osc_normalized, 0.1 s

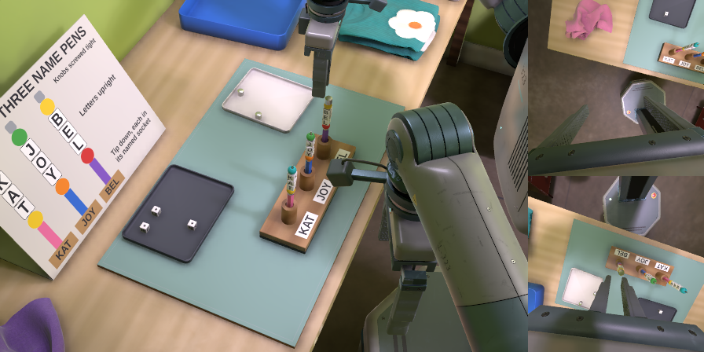R 439 -192 212, 0 0 -100, 22 98 0, 24. L 363 300 332, 0 0 -100, 0 -100 0, 128. Base. Camera 513 771 1098, 2 -64 -77, -100 -3 0

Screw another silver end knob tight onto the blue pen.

[0.063, -0.067, -0.033, 0.003, 0.003, 0.269, 0.63, 0.000, 0.000, 0.000, 0.000, 0.000, 0.000, -1.00, 0.000, 0.000, 0.000]
